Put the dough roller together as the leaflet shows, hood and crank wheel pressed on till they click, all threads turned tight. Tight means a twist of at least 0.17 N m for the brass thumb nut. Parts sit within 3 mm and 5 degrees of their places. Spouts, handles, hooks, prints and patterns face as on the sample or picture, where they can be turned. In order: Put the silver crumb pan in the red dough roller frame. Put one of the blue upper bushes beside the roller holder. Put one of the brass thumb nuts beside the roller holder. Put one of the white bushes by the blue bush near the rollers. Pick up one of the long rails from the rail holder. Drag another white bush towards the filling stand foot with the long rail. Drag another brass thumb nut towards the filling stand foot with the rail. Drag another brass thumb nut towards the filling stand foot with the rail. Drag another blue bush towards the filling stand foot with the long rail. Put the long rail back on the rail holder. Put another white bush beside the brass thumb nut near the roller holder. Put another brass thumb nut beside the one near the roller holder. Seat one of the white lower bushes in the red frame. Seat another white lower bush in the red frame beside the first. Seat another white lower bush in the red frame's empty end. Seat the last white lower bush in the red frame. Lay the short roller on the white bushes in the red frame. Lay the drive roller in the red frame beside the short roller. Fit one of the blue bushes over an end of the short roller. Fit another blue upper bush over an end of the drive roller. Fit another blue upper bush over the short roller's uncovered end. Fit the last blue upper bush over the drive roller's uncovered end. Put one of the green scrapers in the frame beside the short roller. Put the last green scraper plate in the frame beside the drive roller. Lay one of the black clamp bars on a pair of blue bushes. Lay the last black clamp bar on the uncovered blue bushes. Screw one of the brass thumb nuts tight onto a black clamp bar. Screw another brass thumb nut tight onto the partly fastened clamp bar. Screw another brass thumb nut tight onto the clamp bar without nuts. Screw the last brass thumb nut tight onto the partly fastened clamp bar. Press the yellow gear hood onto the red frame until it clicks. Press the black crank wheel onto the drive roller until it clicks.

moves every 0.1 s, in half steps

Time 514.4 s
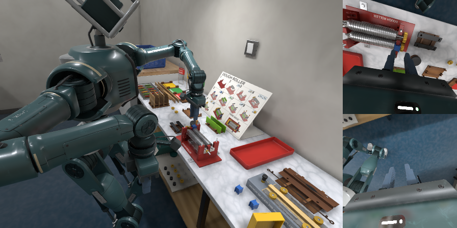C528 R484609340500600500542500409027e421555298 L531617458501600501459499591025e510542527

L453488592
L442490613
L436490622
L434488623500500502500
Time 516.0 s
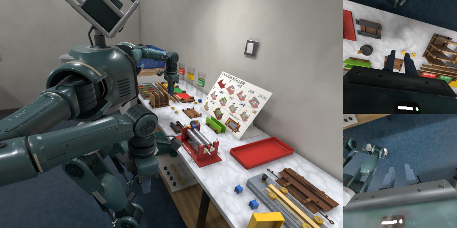C528 R484609340500600500542500409027e421555298 L501609514500600500459500591025e448558567

B498505510
B495512527
B492521544
B489527556
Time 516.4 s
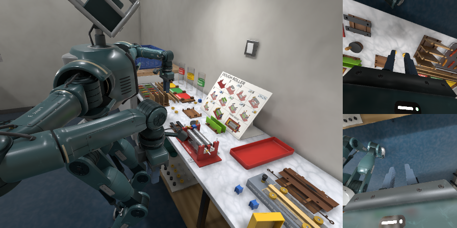C528 R491609351500600500550500413027e429555303 L492609526500600501451500587025e438558572

B487529561
B488527559
B490523549
B494516533
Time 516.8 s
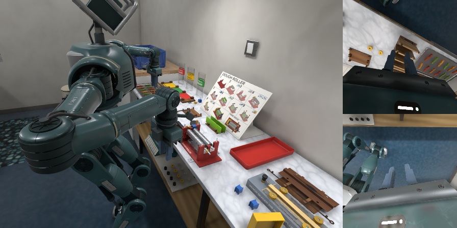C528 R499609374500600500563500422027e447555317 L472609547500600500438500578025e410558584

B497507514
hold
hold
hold
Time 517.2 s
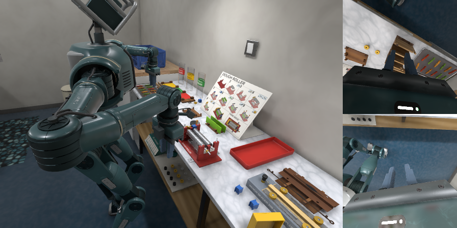C528 R499609375500600500564500423027e449555319 L471609548500600500437500577025e406558586

hold
hold
hold
E498500
E483500
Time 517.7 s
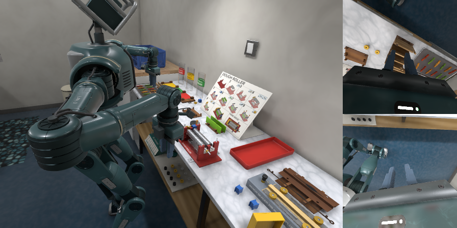C528 R499609376500600500564500423027e449555319 L471609548500600500437500577025e406558585

E454500
E419500
E389500
E371500
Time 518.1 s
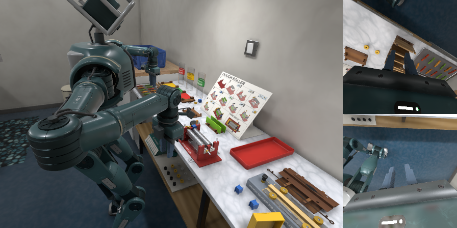C528 R499609376500600500564500423027e449555319 L471609548500600500437500577025e406558586

E370500
E385500
E415500
E450500
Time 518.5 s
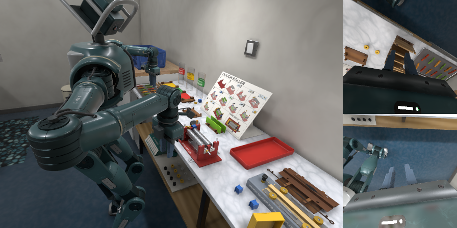C528 R499609376500600500564500423027e449555319 L471609548500600500437500577025e406558586

hold
hold
hold
hold
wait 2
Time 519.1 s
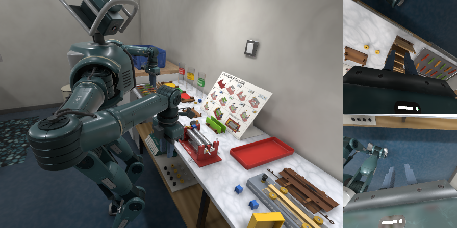C528 R499609376500600500564500423027e449555319 L471609548500600500437500577025e406558586

R512502497500502500500
R526504494501504497500
R550510486502506495500
R573514478503510492500
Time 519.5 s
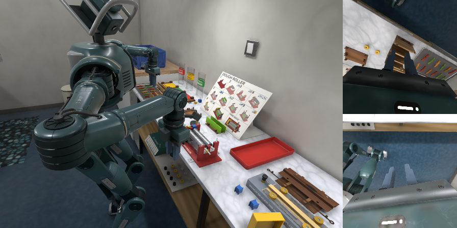C528 R507611373503600501561499421027e451555320 L471609548500600500437500577025e406558586

R599516472505514491500
R616518467504516490506
R626518465504518490500
R628516464505518487500
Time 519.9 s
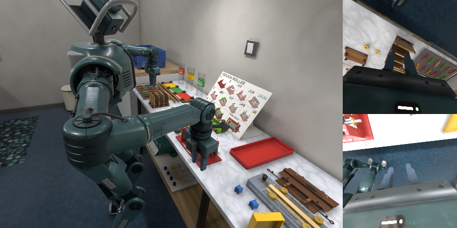C528 R531614367509600504551498414033e462555322 L471609548500600500437500577025e406558586

R630512463505518487500
R632508463505520487500
R630506463507520486500e569500530
R630504463507518486500e569498536
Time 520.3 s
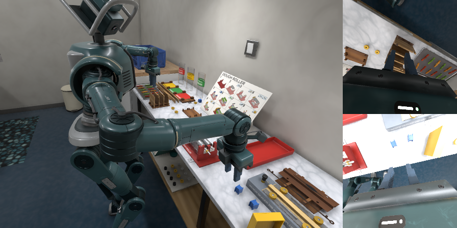C528 R557617359518598507539499408033e476556328 L471609548500600500437500577025e406558585

R616512467505516487500
R599524472504514490500
R564534482503510492500
R533542491
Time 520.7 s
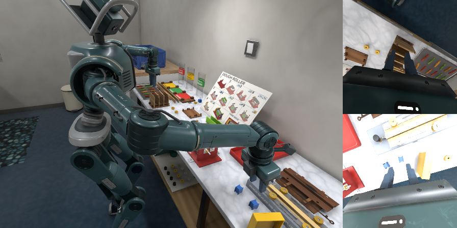C528 R575622354524597508531500405033e488558335 L471609548500600500437500577025e406558585

R512546497
R506548500
R504556500
R507562501
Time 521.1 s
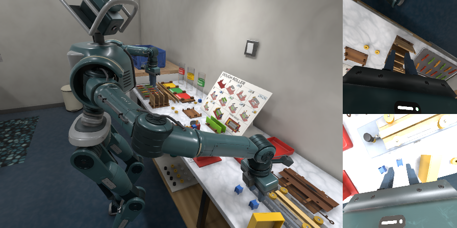C528 R576633354525597508531500405033e490562338 L471609548500600500437500577025e406558586

R508552503
R508534503
R503516501
hold
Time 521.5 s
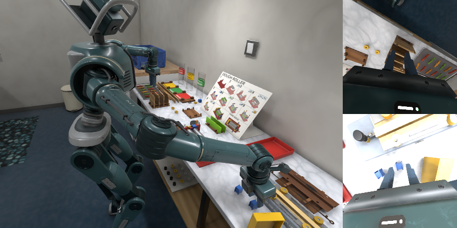C528 R577640354525597508531500405033e492565340 L471609548500600500437500577025e406558586

hold
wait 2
R503510501
R505522502
R506528504
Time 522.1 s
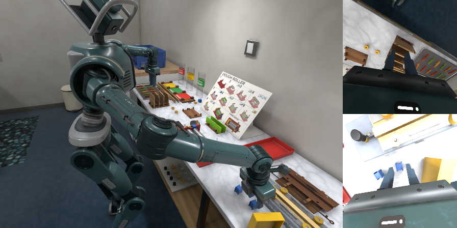C528 R578642354525597508531500405033e493566341 L471609548500600500437500577025e406558586

R505524502
R504512500
R502504499
R500500500
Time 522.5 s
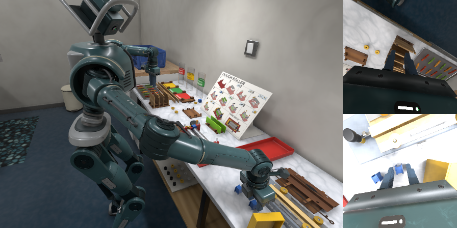C528 R579645354525597508531500405033e494568342 L471609548500600500437500577025e406558586

R498500501500500500467
hold
hold
hold
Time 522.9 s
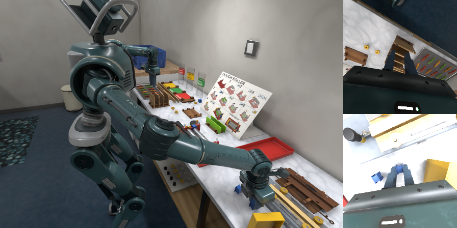C528 R578645354525597508531500405018e494568342 L471609548500600500437500577025e406558586

hold
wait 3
R500488500
R500474500
R500460500
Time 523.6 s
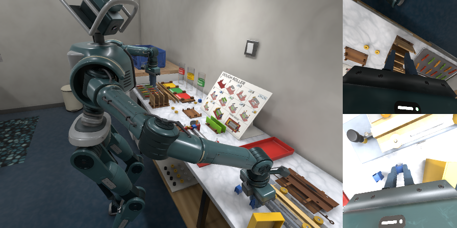C528 R578643354525597508531500405018e494567342 L471609548500600500437500577025e406558586

R500448500
R500430500
R499414503
R494404511
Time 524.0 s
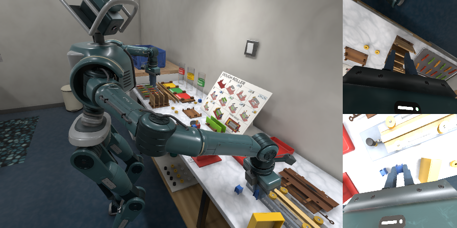C528 R578629355525596508531500405018e492561339 L471609548500600500437500577025e406558586

R486404523501498502500e490460487
R473426550
R458454576501496502500
R445480601
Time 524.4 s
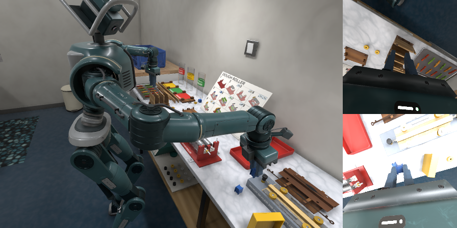C528 R573613364525597508532500405018e489555336 L471609548500600500437500577025e406558586

R438492612500496500500
R434500618501496502500
R434502618501496502500
R437502619501496502500e525496518
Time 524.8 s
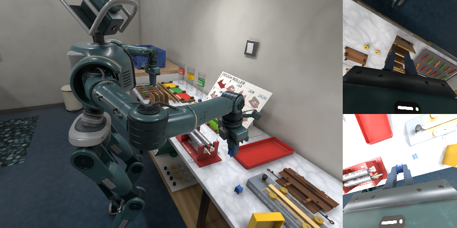C528 R560612388525597508534499406018e489555336 L471609548500600500437500577025e406558586

R435500620501496502500e531494528
R436500618501496502500e538496534
R434502616501496502500e544500544
R436502618500496500500e550498553
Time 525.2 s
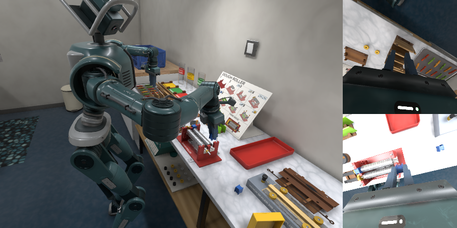C528 R547612414524597509537500407018e497554343 L471609548500600500437500577025e406558586

R436500618500496500500e554496566
R436500618501496502500e556498576
R438502612501496502500e552498584
R446508598500496500500
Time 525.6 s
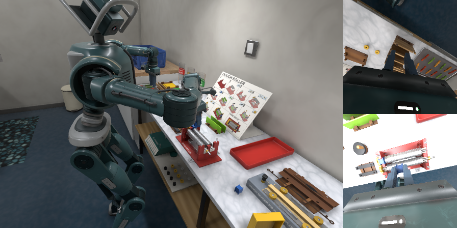C528 R534612438524597510540500408018e508554359 L471609548500600501437500577025e406558586

R455516579500496500500
R472520548
R488520522
R497514508
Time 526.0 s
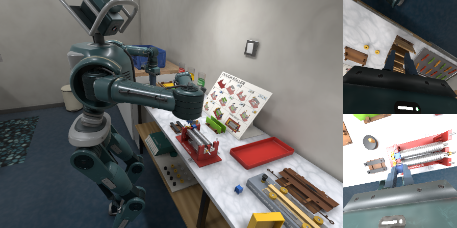C528 R527616450524597510541500409018e513555369 L471609548500600500437500577025e406558586

R499506503
hold
hold
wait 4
R502512499499500498500
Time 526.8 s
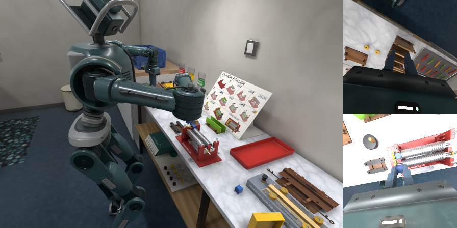C528 R527616450524597510541500409018e513556370 L471609548500600500437500577025e406558586

R502524499
R502530499499500498500
R501526502
R501522502
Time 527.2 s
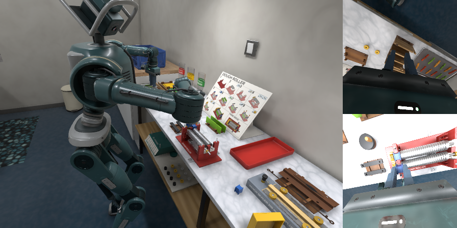C528 R527622450525596510541499409018e513559370 L471609548500600500437500577025e406558586

R500516500
R501512497
R501504497499500498500
hold
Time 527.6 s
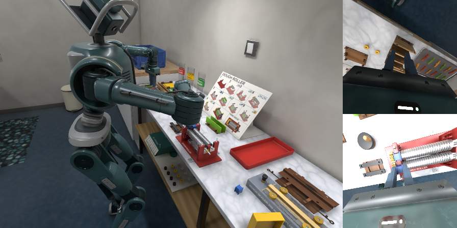C528 R527624450525596510541499409018e513560370 L471609548500600500437500577025e406558586

hold
R501510497
R501520497
R502524499
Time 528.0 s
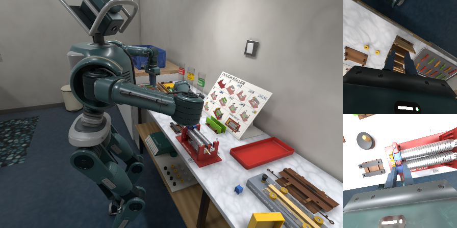C528 R527625450526596511541499409018e513561370 L471609548500600500437500577025e406558586

R502528499
hold
R504514498
hold
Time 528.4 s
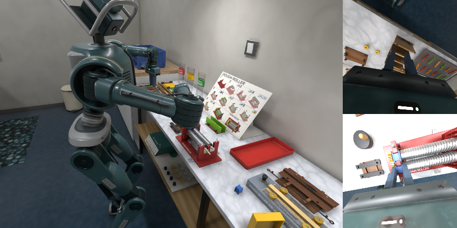C528 R527628450525596510542499409018e513563371 L471609548500600500437500577025e406558586

hold
R502502499500500500510
R502502499500500500507
hold
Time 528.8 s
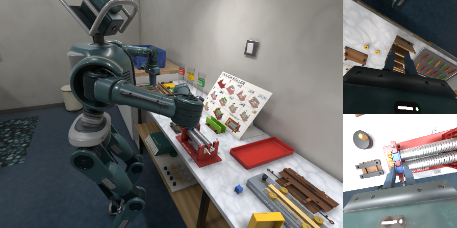C528 R528629450525596510542499409025e513563370 L471609548500600500437500577025e406558586

hold
R500496500
R500488500
R500474500
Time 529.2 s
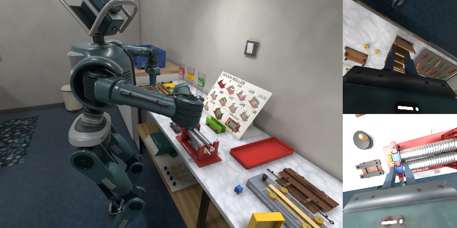C528 R528628450525596510542499409025e513562370 L471609548500600500437500577025e406558586

R500458500
R500450500
R503458497
R506472489498500501508
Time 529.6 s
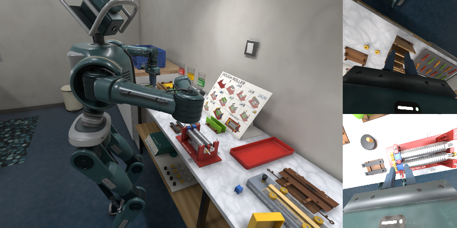C528 R528619450525596510542499409025e513558369 L471609548500600500437500577025e406558586

R517484469497498503500e490482472
R529490445498498505500e480482452
R544494419497496508500
R556498401495494509500
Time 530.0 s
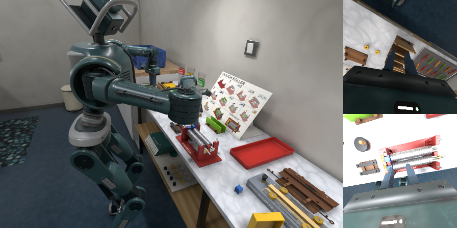C528 R533616439522597509543498410033e509555361 L471609548500600500437500577025e406558586

R562500390495494509500
R563500385495494509500
R564500382496494510500
R565500384496494510500
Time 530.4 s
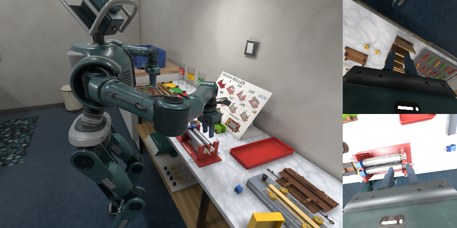C528 R547616415514599506547499412033e500555347 L471609548500600500437500577025e406558585

R565500384495494509500
R565500384493494509500e487496484
R565500384493494509500e494494492
R563502387495494509500e503496503
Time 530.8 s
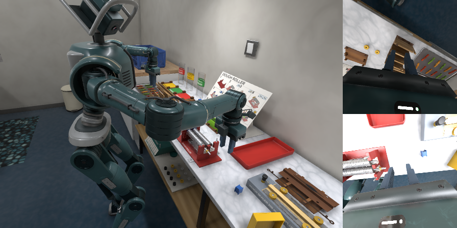C528 R560616390506600503551500414033e497555344 L471609548500600500437500577025e406558585

R558514396495494509500
R549526410494494507500
R532538441
R519544468
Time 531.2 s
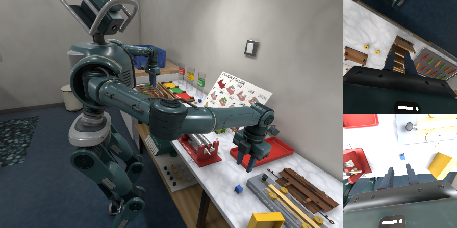C528 R570621372500600501554500416033e499556346 L471609548500600500437500577025e406557585

R508546488498500501500
R503546497
R501556502
R501564502
